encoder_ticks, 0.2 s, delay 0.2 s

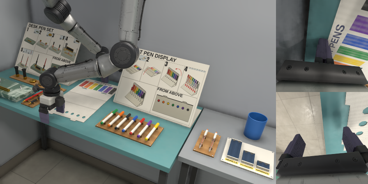R joints -11 5 -90 75 -9 -70 14, -69 65 45, -5 1 -100, 98 -19 -5, 94. L joints 38 -5 -108 39 43 -41 -25, 403 -28 13, 18 -4 -98, -96 19 -18, 0. Torso joints 622. Base. Camera -965 -429 689, 88 13 -46, 18 -98 7
1920,2101,1021,2906,1948,1246,2211,94,2477,1991,815,2492,2541,1583,1766,0,622,0,0,2048

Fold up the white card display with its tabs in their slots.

1927,2083,1027,2844,1954,1291,2209,94,2474,1987,818,2479,2553,1587,1751,0,622,0,0,2048
